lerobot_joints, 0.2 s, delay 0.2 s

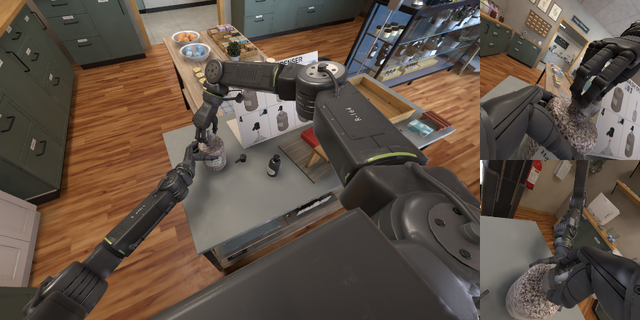R joints 86 27 -101 59 131 -78 -95, 559 -120 1017, 0 0 -100, -48 88 -1, 35, tips 13 16 104, 20 64 105, 4 64 105, -8 36 47, -18 35 43. L joints 35 16 -65 82 -26 -17 147, 561 -108 958, 20 -94 -26, -98 -21 0, 81, tips 13 13 102, 18 -89 104, 4 -87 105, -10 -86 103, -23 -83 88. Torso joints 821. Base. Head -25 54. Camera 121 -31 1482, 53 -25 -81, -42 -91 0
{"right_j1.pos": 86.3, "right_j2.pos": 27.0, "right_j3.pos": -100.8, "right_j4.pos": 59.1, "right_j5.pos": 131.0, "right_j6.pos": -78.0, "right_j7.pos": -95.1, "right_grip.pos": 43, "right_thumb_x.pos": 12.8, "right_thumb_y.pos": 16.3, "right_thumb_z.pos": 104.2, "right_index_x.pos": 19.9, "right_index_y.pos": 63.6, "right_index_z.pos": 105.4, "right_middle_x.pos": 4.1, "right_middle_y.pos": 63.8, "right_middle_z.pos": 105.3, "right_ring_x.pos": -8.5, "right_ring_y.pos": 35.9, "right_ring_z.pos": 46.8, "right_little_x.pos": -18.4, "right_little_y.pos": 35.2, "right_little_z.pos": 43.0, "left_j1.pos": 34.6, "left_j2.pos": 16.2, "left_j3.pos": -65.4, "left_j4.pos": 82.2, "left_j5.pos": -26.2, "left_j6.pos": -17.4, "left_j7.pos": 147.1, "left_grip.pos": 100, "left_thumb_x.pos": 13.3, "left_thumb_y.pos": 13.3, "left_thumb_z.pos": 101.5, "left_index_x.pos": 17.6, "left_index_y.pos": -88.9, "left_index_z.pos": 104.3, "left_middle_x.pos": 3.5, "left_middle_y.pos": -87.4, "left_middle_z.pos": 105.2, "left_ring_x.pos": -10.4, "left_ring_y.pos": -85.5, "left_ring_z.pos": 103.1, "left_little_x.pos": -23.4, "left_little_y.pos": -82.9, "left_little_z.pos": 88.5, "t1.pos": 821.3, "forward.pos": 0.0, "left.pos": 0.0, "turn_left.pos": 0.0, "pan.pos": -24.9, "tilt.pos": 54.0}

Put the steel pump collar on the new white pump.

{"right_j1.pos": 86.4, "right_j2.pos": 26.5, "right_j3.pos": -102.5, "right_j4.pos": 58.4, "right_j5.pos": 132.3, "right_j6.pos": -77.1, "right_j7.pos": -96.2, "right_grip.pos": 25, "right_thumb_x.pos": 14.6, "right_thumb_y.pos": 44.3, "right_thumb_z.pos": 95.3, "right_index_x.pos": 18.3, "right_index_y.pos": 48.7, "right_index_z.pos": 102.2, "right_middle_x.pos": 5.0, "right_middle_y.pos": 49.0, "right_middle_z.pos": 100.9, "right_ring_x.pos": -8.6, "right_ring_y.pos": 36.0, "right_ring_z.pos": 46.4, "right_little_x.pos": -18.1, "right_little_y.pos": 35.2, "right_little_z.pos": 43.1, "left_j1.pos": 34.5, "left_j2.pos": 16.1, "left_j3.pos": -65.3, "left_j4.pos": 82.0, "left_j5.pos": -26.3, "left_j6.pos": -17.3, "left_j7.pos": 147.1, "left_grip.pos": 92, "left_thumb_x.pos": 11.6, "left_thumb_y.pos": 3.3, "left_thumb_z.pos": 103.4, "left_index_x.pos": 16.6, "left_index_y.pos": -80.8, "left_index_z.pos": 106.3, "left_middle_x.pos": 3.8, "left_middle_y.pos": -85.1, "left_middle_z.pos": 105.5, "left_ring_x.pos": -10.4, "left_ring_y.pos": -83.7, "left_ring_z.pos": 103.1, "left_little_x.pos": -23.8, "left_little_y.pos": -84.6, "left_little_z.pos": 87.5, "t1.pos": 821.1, "forward.pos": -0.1, "left.pos": -0.1, "turn_left.pos": 0.0, "pan.pos": -24.9, "tilt.pos": 54.0}
